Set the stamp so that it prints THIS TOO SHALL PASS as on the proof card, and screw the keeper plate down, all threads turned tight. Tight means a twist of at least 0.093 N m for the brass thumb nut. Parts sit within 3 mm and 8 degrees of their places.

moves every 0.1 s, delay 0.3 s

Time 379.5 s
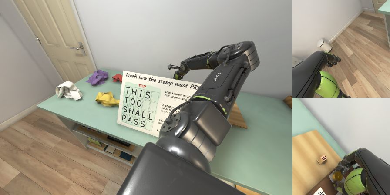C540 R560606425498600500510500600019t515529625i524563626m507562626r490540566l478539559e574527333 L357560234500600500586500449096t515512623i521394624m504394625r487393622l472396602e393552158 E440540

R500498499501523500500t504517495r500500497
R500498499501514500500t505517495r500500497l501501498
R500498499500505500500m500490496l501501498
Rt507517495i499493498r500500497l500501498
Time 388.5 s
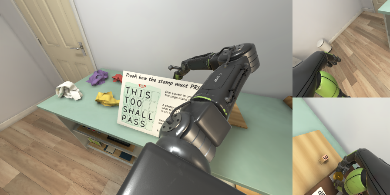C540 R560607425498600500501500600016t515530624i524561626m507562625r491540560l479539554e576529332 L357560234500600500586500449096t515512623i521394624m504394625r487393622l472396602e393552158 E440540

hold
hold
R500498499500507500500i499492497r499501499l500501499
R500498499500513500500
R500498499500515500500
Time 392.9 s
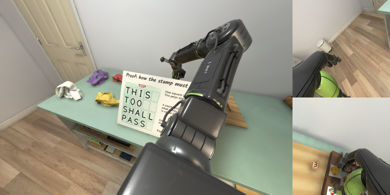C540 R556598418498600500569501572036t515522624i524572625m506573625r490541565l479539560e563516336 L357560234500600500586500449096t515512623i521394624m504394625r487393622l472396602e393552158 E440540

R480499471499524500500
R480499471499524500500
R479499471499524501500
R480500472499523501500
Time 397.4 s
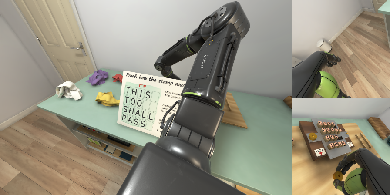C540 R547599391498600501598501519017t516531625i523563625m506563626r491540558l479540553e555507334 L357560235500600500586500449096t515512623i521394624m504394625r487393622l472396602e393552158 E440540

R535498507501477499500i499495499r499501499
R534498507500477499500
R534498508500477499500
R534498508501477500500r500502499
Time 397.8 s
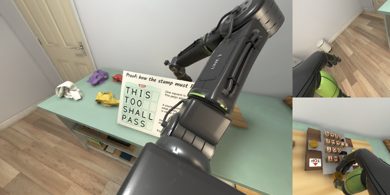C540 R562599395498600501585501553016t516531625i524562625m506563626r490541557l478542551e563504325 L357560235500600500586500449096t515512623i521394624m504394625r487393622l472396602e393552158 E440540

R534498507501477500500
R533499507500478500500
R532499507500479499500
R531498507500479499500
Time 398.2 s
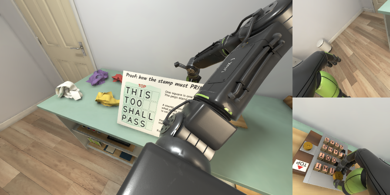C540 R579599399498600501558501582017t516531625i524562625m506563626r490543556l478542551e574507316 L357560235500600500586500449096t515512623i521394624m504394625r487393622l472396602e393552158 E440540

R531498507500479500500
R529500506500480500500
R523502504500483499500
R515504503500488499500
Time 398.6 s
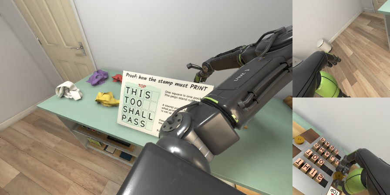C540 R594599403497600501530500595017t516531625i524562625m506563626r490543555l478542551e587520310 L357560235500600500586500449096t515512623i521394624m504394625r487393622l472396602e393552158 E440540

R507507501501494499500
R500508500
R498504500
hold
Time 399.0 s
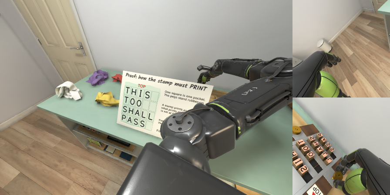C540 R601601404497600501512500599017t516531625i524562625m506563626r490543555l478542551e593532307 L357559235500600500586500449096t515512623i521394624m504394625r487393622l472396602e393552158 E440540

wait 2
R499498499 L499502500
Re500506499 L499507500e500506500
L499511499e500510500
Re500509499 L499511499e500512501
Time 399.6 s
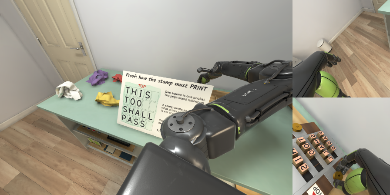C540 R601603404498600501512499599017t516531625i524562625m506563626r490543555l478542551e594534308 L357560235500600500586500449096t515512623i521394624m504394625r487393622l472396602e393552158 E440540

L499507499e500508500
R499499500499499500500 Le500505500
L498500500
R499499500500500500500
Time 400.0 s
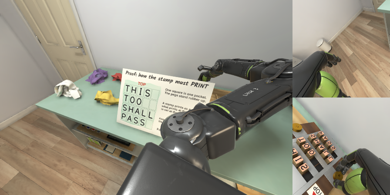C540 R601599404498600502512499599017t516531625i524562625m506563626r490543555l478542551e594533307 L357560235500600500586500449096t515512623i521394624m504394625r487393622l472396602e393552158 E440540

hold
L499501499
hold
R498499500
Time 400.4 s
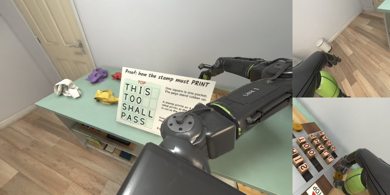C540 R601598404498600501511499599017t516531625i524562625m506563626r490543555l478542551e594533307 L357559235500600500586500449096t515512623i521394624m504394625r487393622l472396602e393552159 E440540

R498499500500500499500
R498500500
R498502500500500499500
R498503500
R499503500
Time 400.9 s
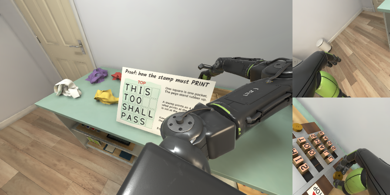C540 R601598404498600501511499599017t516531625i524562625m506563626r490543555l478542551e593532307 L357560235500600500586500449096t515512623i521394624m504394625r487393622l472396602e393552158 E440540

R499504500
R499504500
hold
Rt500512496m500491496
